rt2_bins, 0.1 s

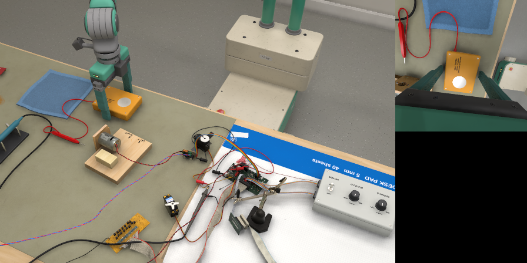R 673 -200 19, 0 1 -100, -100 -1 0, 112. Camera 1425 415 912, -61 -29 -74, -42 91 0

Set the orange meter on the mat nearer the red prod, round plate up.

0 128 128 131 128 128 128 31
